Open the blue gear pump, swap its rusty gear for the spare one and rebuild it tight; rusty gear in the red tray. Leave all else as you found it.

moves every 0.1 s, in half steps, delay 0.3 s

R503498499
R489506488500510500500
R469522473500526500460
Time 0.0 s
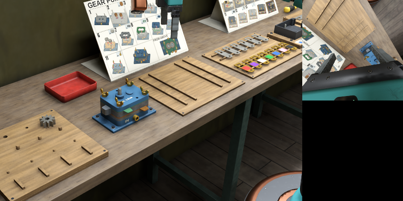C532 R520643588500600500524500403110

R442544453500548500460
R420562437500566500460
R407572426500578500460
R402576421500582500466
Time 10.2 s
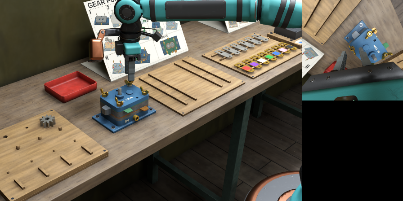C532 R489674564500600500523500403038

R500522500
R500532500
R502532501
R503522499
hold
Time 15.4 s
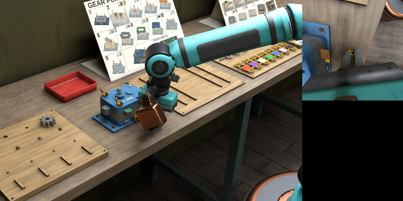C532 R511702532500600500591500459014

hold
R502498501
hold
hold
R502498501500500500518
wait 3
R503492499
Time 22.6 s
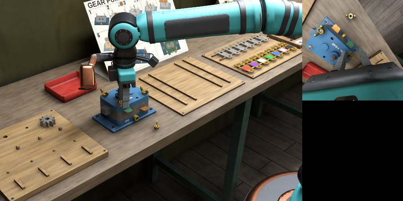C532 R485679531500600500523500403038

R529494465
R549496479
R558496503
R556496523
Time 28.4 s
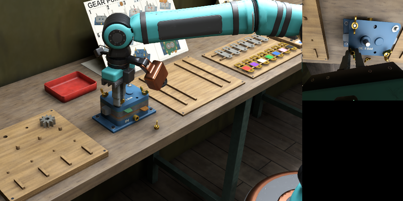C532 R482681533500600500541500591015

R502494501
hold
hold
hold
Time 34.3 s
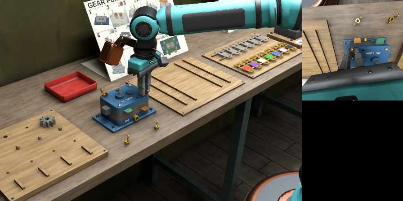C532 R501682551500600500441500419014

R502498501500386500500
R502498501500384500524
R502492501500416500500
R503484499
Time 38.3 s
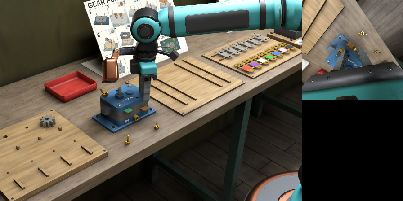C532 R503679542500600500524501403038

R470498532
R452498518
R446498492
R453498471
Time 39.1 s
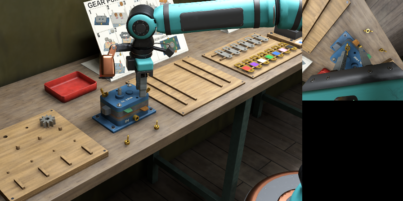C532 R497679547500600500523500403038

R559496507
R553494524
R534482524
R513472519
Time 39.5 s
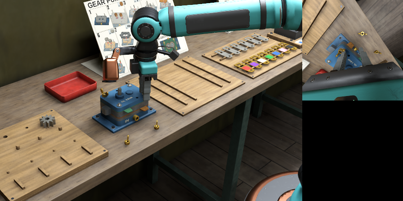C532 R502679542500600500523500403038

R478472528
R452480541
R456492538
R473498523
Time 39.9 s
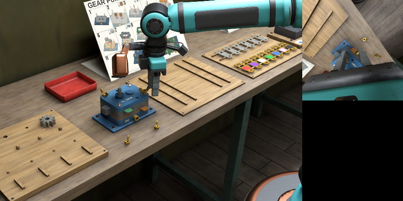C532 R507676546500600500523500403038

hold
hold
R503498499
hold
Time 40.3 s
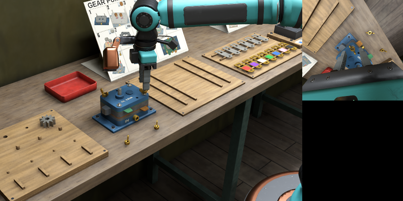C532 R501675551500600500523500403038

hold
hold
R503496497
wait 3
R503510499500500500496
R503522499
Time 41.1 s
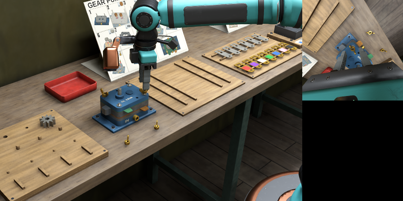C532 R501675551500600500523500403038

R503532499
R503530499
R503522499
hold
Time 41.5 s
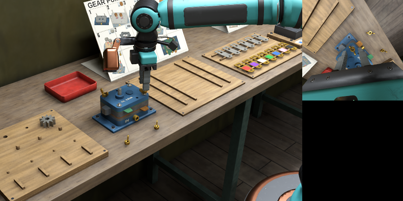C532 R501676551500600500523500403034

hold
hold
R503496499500500500466
hold
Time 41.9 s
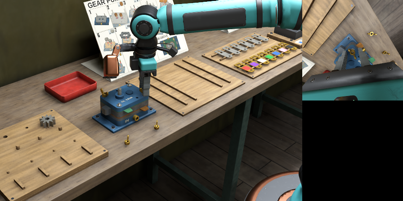C532 R501681551500600500523500403034

hold
hold
R503498499500476500500
R503498499500432500500
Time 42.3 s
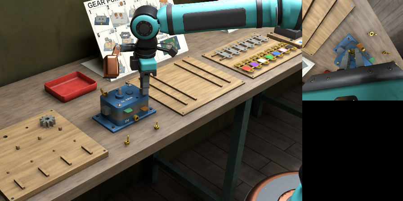C532 R501681551500600500523500403015

R503498499500394500500
R503498499500374500500
R503498499500366500500
R503498499500364500500
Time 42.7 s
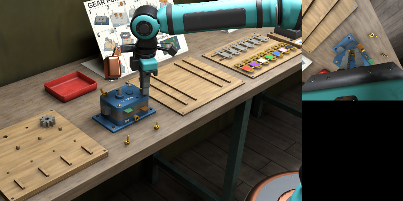C532 R501681551500600500544500410014

R503498499500364500500
R503498499500364500500
R503498499500364500500
R503498499500364500500
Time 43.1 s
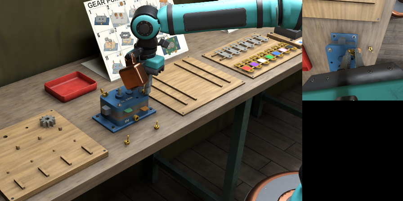C532 R501681551500600500591500458014

R503498499500364500500
R503498499500364500500
R503496499500386500500
R500490500501430498500
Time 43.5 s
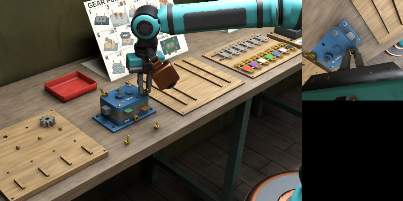C532 R501681551500600500593500537014

R501488498
hold
hold
hold
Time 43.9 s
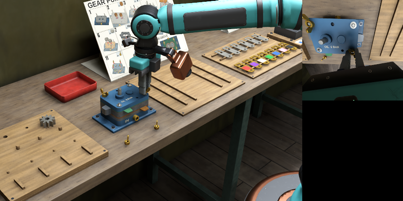C532 R501680551500600500550500587014

hold
R509480497499518502500
R519466494499540502500
R536466487500576500500
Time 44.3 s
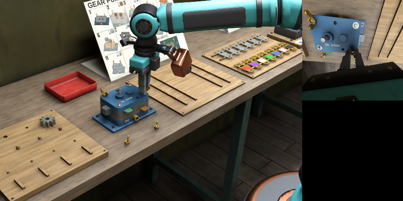C532 R501679551501600500547500588014

R547482480500604500500
R554500478500622500500
R556512477500630500500
R556524477500632500500
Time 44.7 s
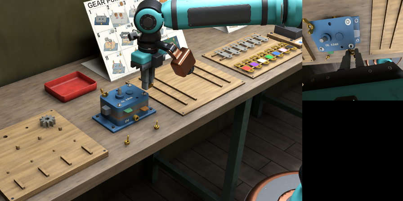C532 R504675550500600500570500572014

R555536474500632500500
R554558476500630500500
R552578477500622500500
R541596484499594502500
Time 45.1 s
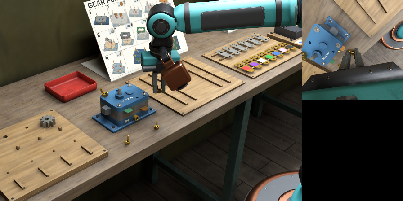C532 R513678546500600500600500504014

R527600488499562502500
R515582494499532502500
R507558498
R504528499
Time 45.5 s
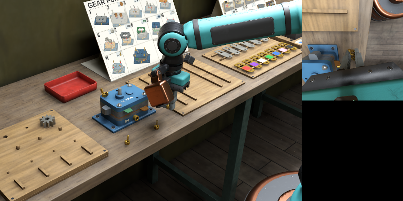C532 R521694543500600500579500439014

hold
R503500499
hold
hold
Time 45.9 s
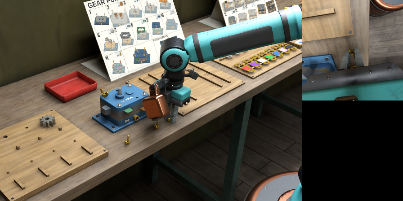C532 R522702542500600500575500434014

hold
hold
R500498500
hold
hold
R500498500500500500518
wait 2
R502498501
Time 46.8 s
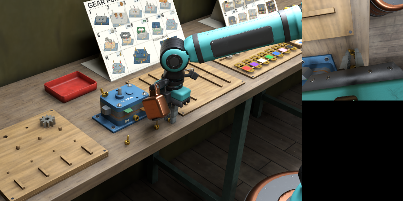C532 R522702542500600500576500435016

R502484501
R503460499
R503430499
R500408500500502500500
R482400502500518500500
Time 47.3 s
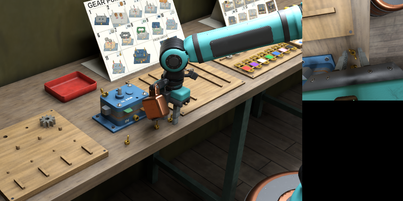C532 R522702542500600500576500435032

R450404504500542500500
R416416505500568500500
R392434508500588500500
R379448510500600500500
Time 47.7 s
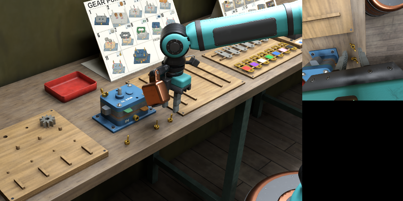C532 R521688543500600500574500433032

R372460512500606500500
R367468512500608500500
R367478512500610500500
R370494511502608501500
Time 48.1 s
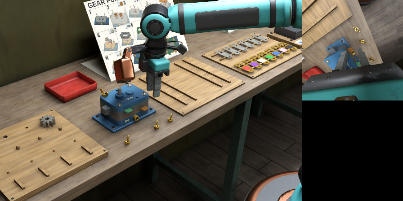C532 R505676544500600500537500407032

R379518510502602501500
R403540507502580501500
R442558504500548500500
R476552502
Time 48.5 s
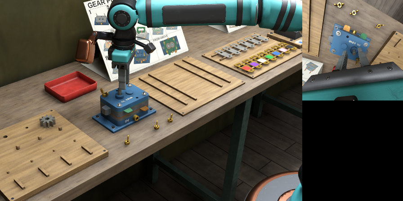C532 R482672546500600499474500404032

R496532501
R503512499501502503468
hold
hold
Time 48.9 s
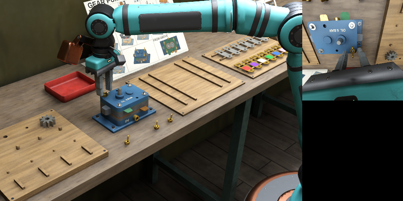C532 R469680547501600500441500419032

hold
hold
hold
hold
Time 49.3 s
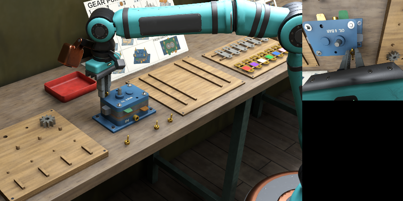C532 R469682547500600500441500419014

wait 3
R503496497500484500500
R503496497500464500500
R503496497500432500500
R503496499500404500500
R503496499500384500500
R503496499500384500524
R503490499500416500500
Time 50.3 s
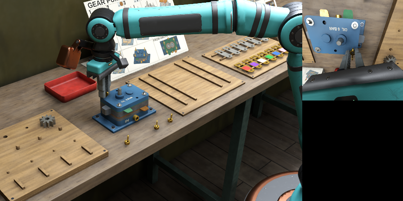C532 R469682546500600500456500410014

R502482501
R501482504
R502488513
R518494523
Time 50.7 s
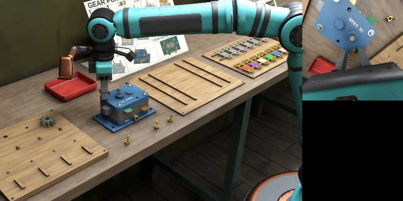C532 R470682546500600500518500402038

R531496532
R529496539500500500500
R509496541
R478498533
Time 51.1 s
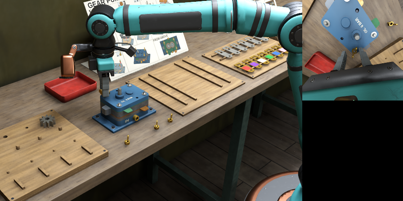C532 R470680548500600500524500403038

R455498521
R446496497
R449496476
R471496461
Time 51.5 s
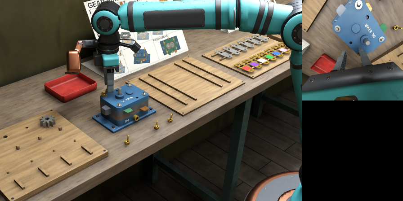C532 R471680555500600500524500403038

R496496456
R527496465
R550496477
R559496501
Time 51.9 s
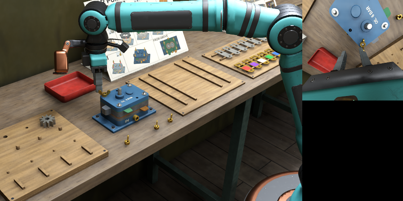C532 R463680552500600500524500403038

R556496521
R534496537
R507498541
R476498532
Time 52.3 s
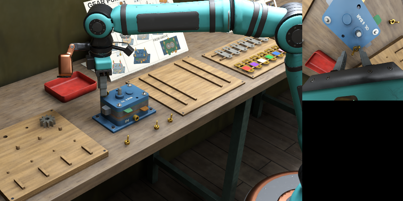C532 R469679549500600500524500403038

R455498521
R446496497
R450496475
R472496459
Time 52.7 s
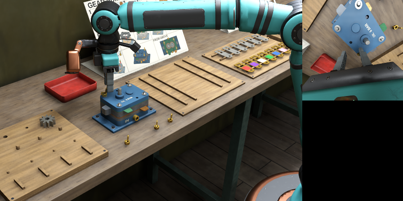C532 R472679555500600500524500403038

R498496455
R529496465
R551496481
R560496503
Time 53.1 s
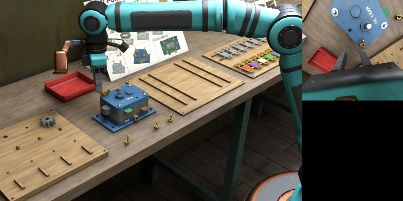C532 R463679552500600500524500403038

R555496525
R531496538
R503498541
R473498531
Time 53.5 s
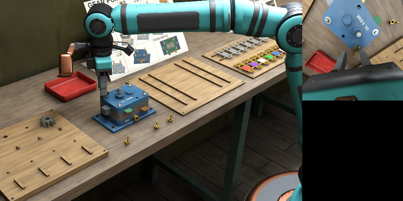C532 R469679549500600500524500403038

R453498516
R448496493
R452496473
R474496459
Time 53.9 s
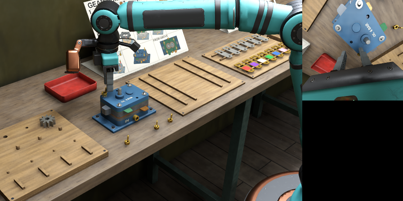C532 R470679556500600500524500403038

R502496456
R532494467
R553494482
R559496505
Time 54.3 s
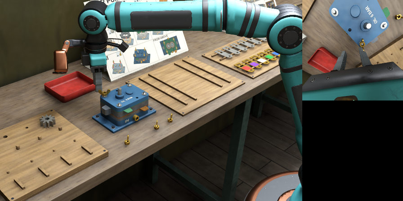C532 R463679553500600500524500403038

R552496526
R529498539
R501498540
R471498530
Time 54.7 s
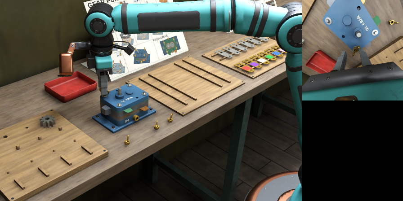C532 R471679550500600500524500403038

R451498515
R446496490
R452494473
R469482473
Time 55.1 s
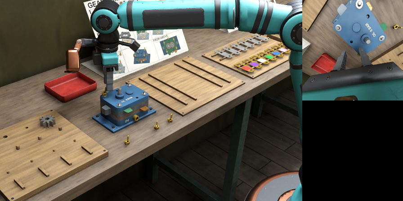C532 R471679555500600500524500403038

R492470480
R527470471
R553480457
R550488458
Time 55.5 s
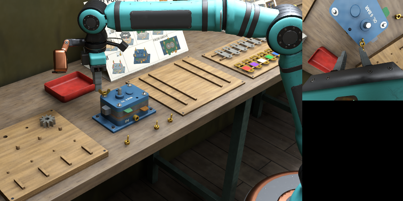C532 R463678553500600500524500403038

hold
R511498493
hold
hold
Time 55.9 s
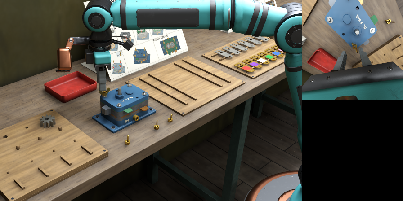C532 R468674547500600500524500403038

hold
R503510499500500500496
R503520497
R503530497
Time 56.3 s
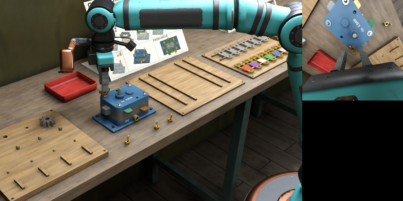C532 R469675547500600500524500403038

R503530497
R503520499
R503510499
hold
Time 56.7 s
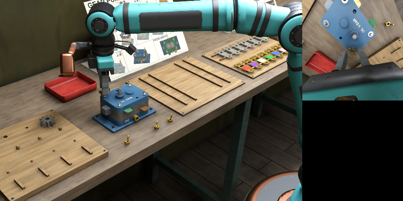C532 R469678546500600500524500403034

hold
R503496499500500500466
hold
hold
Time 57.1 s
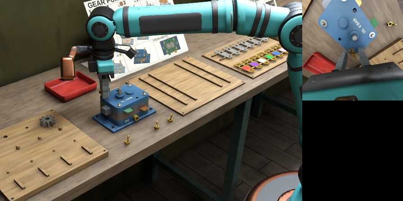C532 R470681546500600500524500403034

hold
R503498499500494500500
R503498499500460500500
R503498499500422500500
R503498499500394500500
